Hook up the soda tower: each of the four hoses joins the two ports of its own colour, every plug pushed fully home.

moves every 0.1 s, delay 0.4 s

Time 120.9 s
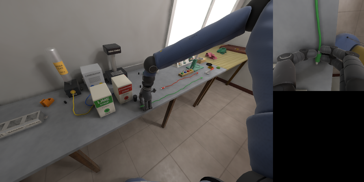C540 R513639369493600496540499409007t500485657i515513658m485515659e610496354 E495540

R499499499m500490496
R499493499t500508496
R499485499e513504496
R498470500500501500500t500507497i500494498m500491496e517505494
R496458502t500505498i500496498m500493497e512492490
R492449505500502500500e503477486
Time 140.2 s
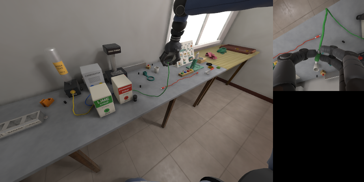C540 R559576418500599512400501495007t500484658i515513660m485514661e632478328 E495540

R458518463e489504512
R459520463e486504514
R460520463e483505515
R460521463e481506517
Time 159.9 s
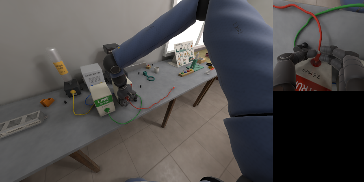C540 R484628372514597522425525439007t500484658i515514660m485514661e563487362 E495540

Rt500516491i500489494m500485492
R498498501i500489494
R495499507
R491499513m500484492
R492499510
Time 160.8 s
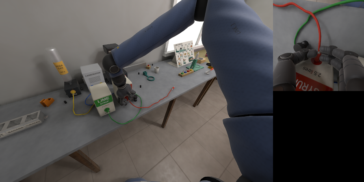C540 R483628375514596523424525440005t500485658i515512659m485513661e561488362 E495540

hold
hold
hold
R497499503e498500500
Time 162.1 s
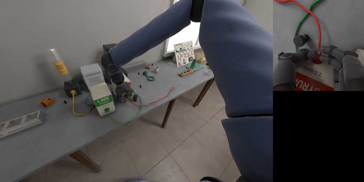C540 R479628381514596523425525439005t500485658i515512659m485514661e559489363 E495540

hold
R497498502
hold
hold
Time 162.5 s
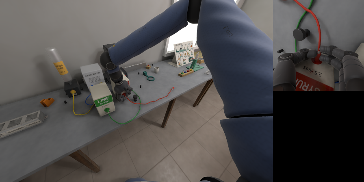C540 R477628385514596523425525439005t500485658i515512659m485514661e557490363 E495540

hold
hold
R499498499t500516490
R500499498t500512492i500492495m500488493
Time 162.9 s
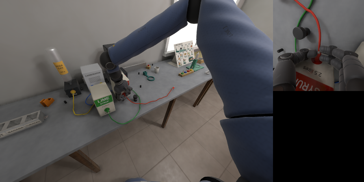C540 R477628386514596523425525439005t500485658i515512659m485513661e557490363 E495540

Rt500501497i500502499m500499497
Rt500491501i500511501m500509499
Rt500488502i500513501m500511500
Rt500488503i500512501m500512501
Rt500494500i500506500m500506501
Rt500499499i500501500m500502500
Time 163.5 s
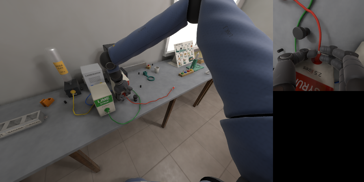C540 R477628385514596523424525440007t500484658i515514659m485514660e557490363 E495540

hold
hold
R500493497
R501488494e502492496
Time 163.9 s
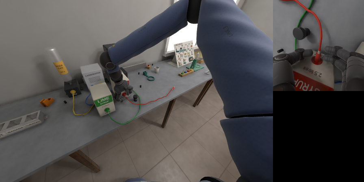C540 R477628385514596523424525440030t500473659i515525660m485526660e557490363 E495540

R502480490e505487493
R504474487500501500500e509484491
R509463484499504500500e516478487
R515455483499508501500e524475484
R523453486499512502500e534477483
R532458492498516502500e540480482
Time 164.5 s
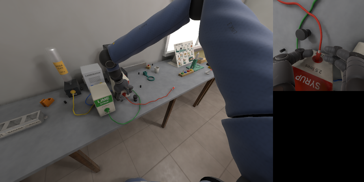C540 R477625384514596523424525440029t500473659i515525660m485526660e558486361 E495540

R536468499498518503500e536476478
R537478505498519503500e534480479
R537486509498520503500e536493487
R538492513499520503500e539505493
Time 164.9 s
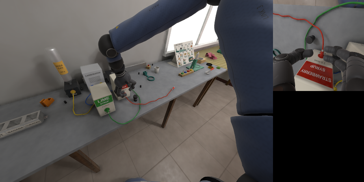C540 R484607377515597521418524448029t500473659i515525660m485526660e569476354 E495540

R539496516500519503500e538509496
R538499517500519503500e537512497
R536501517500519503500e535514497
R536503518500519503500e533515497
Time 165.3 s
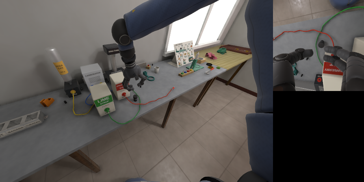C540 R499597379514598515406518471029t500473659i515525660m485526660e584468346 E495540

R536504518501518503500e532515496
R536504518501518503500e532515495
R536504518502519502500
R536504519502519502500
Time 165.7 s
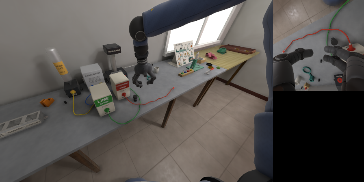C540 R514596385513599510401514495029t500473659i515525660m485526660e600472344 E495540

R537504518502519502500
R537504518502519503500e529514492
R538504519503519503500e528513491
R541504521503518502500e527515491
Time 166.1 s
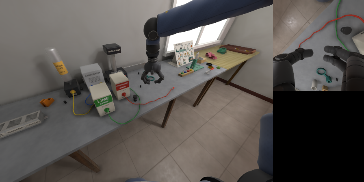C540 R531598394511599508404508526029t500473659i515525660m485526660e614478341 E495540

R545507523502516501500e527518492
R548509524502513501500e526518492
R549513524502509501500e524518493
R548516523e521518494
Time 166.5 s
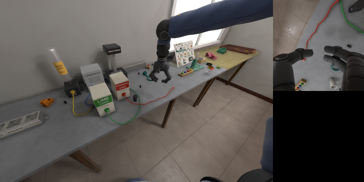C540 R545601401508599507413504549029t500473659i515525660m485526660e626484337 E495540

R545521521501501499500e520526498
R540525518
R530526512501500499500
R517521507
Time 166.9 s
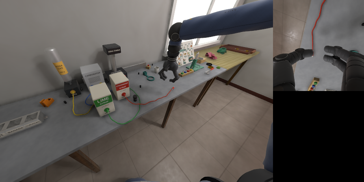C540 R565605411507599508426500567029t500473659i515525660m485526660e636490334 E495540

R507512501
hold
hold
hold
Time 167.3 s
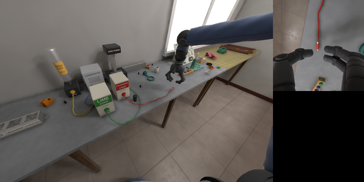C540 R584616421507599508427500569029t500473659i515525660m485526660e643500333 E495540

hold
hold
R498498500
hold
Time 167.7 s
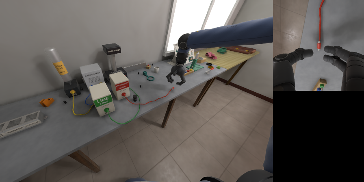C540 R586619421508599509427500568029t500473659i515525660m485526660e644502333 E495540

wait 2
R499505499
R498514498
R498526498500499500500e499514508
R498533499e499516509
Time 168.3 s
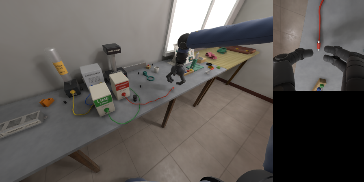C540 R586619422508599509427500568029t500473659i515525660m485526660e644502333 E495540

R498531499e499517509
R499525498
R499516498
R499510498e504516503
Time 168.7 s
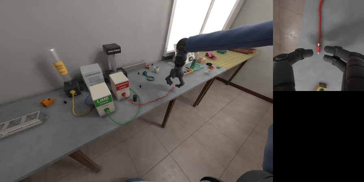C540 R586628422508599508427500568029t500473659i515525660m485526660e644505335 E495540

R499504499
hold
hold
Rt500505500i500497501m500496500
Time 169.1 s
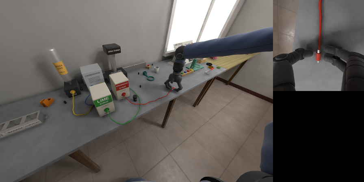C540 R585637421508599508427500568029t500473659i515525660m485526660e644510337 E495540

Rt500506500i500496501m500495500
Rm500495500
Rt500503500i500496501m500495500
Rt500502500i500496501m500495500
Rt500503500m500495500
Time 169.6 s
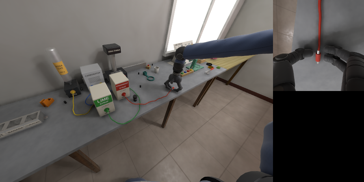C540 R585638422507599509427499568028t500474659i515524659m485525660e645513338 E495540

Rt500503500i500496501m500495500
Rt500504500i500496501m500495500
Rt500499500m500500499
Ri500496501m500501499
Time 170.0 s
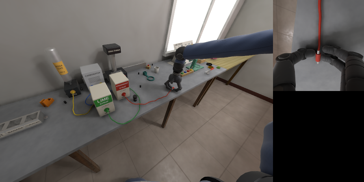C540 R585638422507599509427499568017t500480659i515520659m485519660e645513338 E495540

Rt500505497i500497499m500494497
Rt500511494i500494497m500489496
Rt500516491i500491495m500486494
Rt500514492
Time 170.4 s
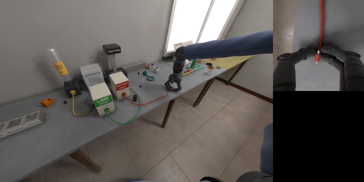C540 R585638421507599509427499568011t500482659i515515659m485515661e645513338 E495540

Rt500512494m500488495
Rt500511494i500493497m500489495
Rt500510495
R499498499t500509495i500494498m500490496
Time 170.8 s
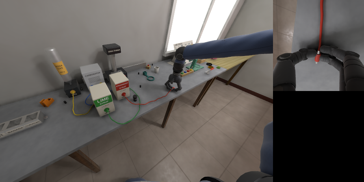C540 R585639421507599509427500568007t500484657i515513658m485514660e645513338 E495540

R499493499500499500500t500508496i500495498
R497485499500498500500m500491496
R490474496500495500500i500495498m500491496
R482466492500491500500t500507496
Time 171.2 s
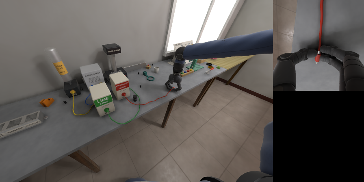C540 R585639421508599509427500568006t500485658i515513658m485514660e645513338 E495540

R472465489500486499500i500496498m500492496e492481499
R464469487500483499500t500506497m500492497e487480502
R459473487499482500500e485483504
R457476488499481500500i500496498e484486506
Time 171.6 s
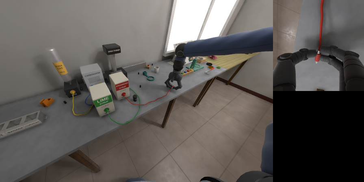C540 R583632420507599509423499564007t500484658i515513659m485514660e645510336 E495540

R454476494500481500500e479486510
R451478499500482500500e474486513
R449479506499483501500t500506497e468487517
R448480512499484501500m500493496e464489519
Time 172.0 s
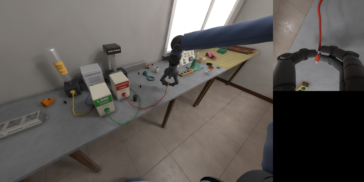C540 R568619416505599511410500543007t500484658i515514659m485514661e641501336 E495540

R448481517500485500500e461490520
R449484520501485500500e460493519
R449484521501485502500e462495518
R450485521500486503500e465498516
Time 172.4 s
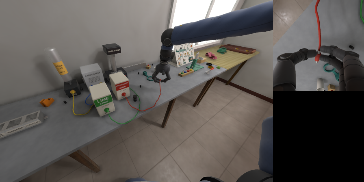C540 R548611417502599511402500518007t500484658i515514659m485514661e629495341 E495540

R450485521500487507500e474503514
R450486520500487511500e484510512
R450486519500489514500e491514511
R450487518500491515500e493518512
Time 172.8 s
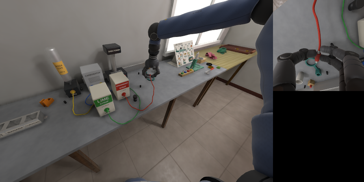C540 R527604426498599512400499496007t500484658i515514659m485514661e612490349 E495540

R448489517499493516500e493522514
R448492516498493516500e491525515
R450502516497492516500e489532518
R453512517497491516500e486538520
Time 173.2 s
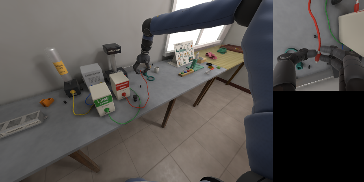C540 R505599434481598509404484479007t500484658i515514659m485514661e603491354 E495540

R464526516497489514500e485541520
R477537514497486511500e483540518
R488546511498484507500e477535517
R494548510499483504500
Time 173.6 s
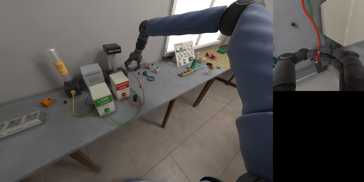C540 R483598441460592502413463469007t500484658i515514659m485514661e597500361 E495540

R495541509500487502500
R495533508501492501500
R496521507501496500500
R496511506
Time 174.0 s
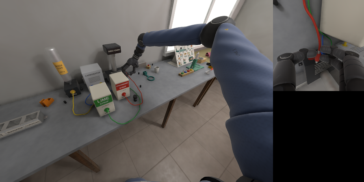C540 R474614447450586488427450454007t500484658i515514659m485514661e588514368 E495540

R497503503
R498501500500500500500
hold
hold
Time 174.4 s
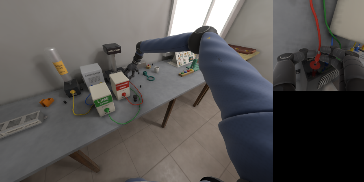C540 R473627451450585482433449446007t500484658i515514659m485514661e578522372 E495540

R498498499501501500500
R498498500501502500500
R497498501
R497499502
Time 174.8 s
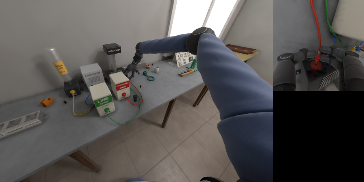C540 R472628452450585482433449446007t500484658i515514659m485514661e577524373 E495540

R497499502
R497498503
R497498503
R497498503
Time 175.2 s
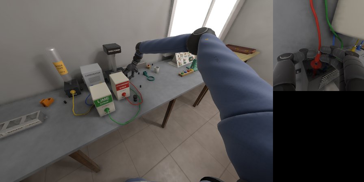C540 R471627452450585483432450446007t500484658i515514659m485514661e577524373 E495540

R497499503
hold
hold
hold
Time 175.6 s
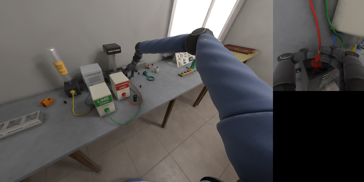C540 R471627454450585483432450446007t500484658i515514659m485514661e575524373 E495540

hold
hold
Rt500506497i500498499m500493497
R499499499501500500500t500507496i500497499m500492497
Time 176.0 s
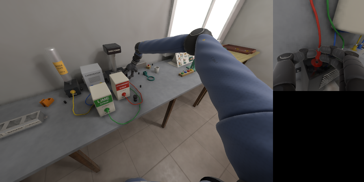C540 R471628454450585483432450446007t500484659i515512659m485514661e574525373 E495540

R499499499502498501500t500512493i500493497m500488494
R500499499503497502500t500516490i500490495m500485492
R500499499502497502500i500490494
R499499499i500490495
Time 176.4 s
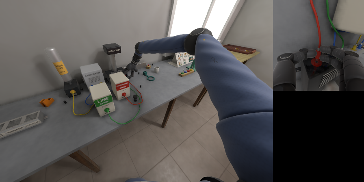C540 R471628454450585483432450446007t500484659i515512659m485514661e574524373 E495540

R496499502t500512493i500493497m500487494
R495499505
R493498508t500514491i500491495m500486493
R493498510t500515490i500490494m500485492
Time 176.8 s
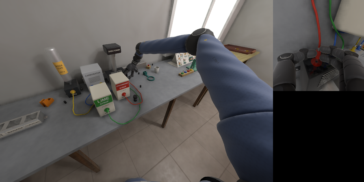C540 R471628454449584484435450443006t500484659i515512659m485514661e576525373 E495540

Rt500516489i500488493m500483491
R494497510
hold
hold
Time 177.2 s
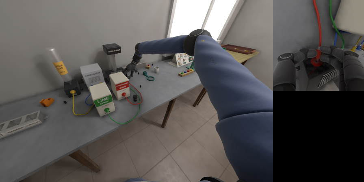C540 R469628456449584483436449443006t500485659i515513660m485514661e573526374 E495540

hold
hold
hold
hold
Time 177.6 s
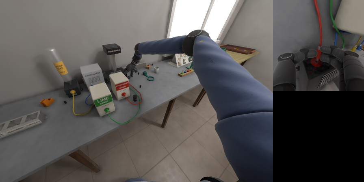C540 R469629456449584483436449442006t500485659i515514661m485514661e572526375 E495540

hold
hold
hold
hold
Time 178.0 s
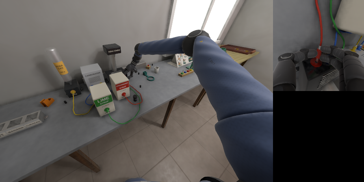C540 R469629456449584483436450442006t500486659i515515662m485514661e572526375 E495540

R501501499505496505500
R504504495508492508500
R505505494506494506500
R503504495
R499503498
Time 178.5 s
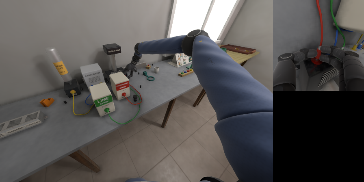C540 R469628457449584484436450443006t500485659i515514661m485513661e571526374 E495540

R497503501
R496503504
R495503507501499501500
R496503507
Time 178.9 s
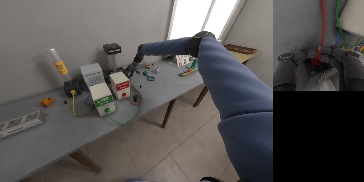C540 R470628456443581487444450434007t500485659i515515660m485513661e580527373 E495540

hold
hold
R497500502499504498500
R498497498498508497500
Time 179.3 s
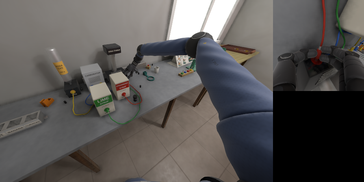C540 R469629458443581486444449435006t500485659i515515660m485513661e577529374 E495540

R498497498499506498500
hold
R495498503
R493498506
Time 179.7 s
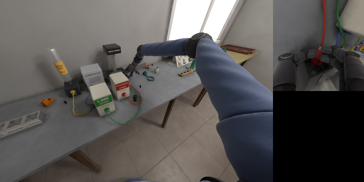C540 R468629458443581486443449436006t500486659i515516660m485513661e577529375 E495540

R491498510
R490498513
R490497514
hold
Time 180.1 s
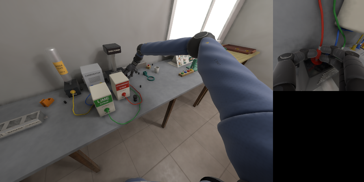C540 R469628457444582488438449440006t500485659i515514660m485513661e579528373 E495540

hold
R498500500500500500500 B500500500
R499500500
hold
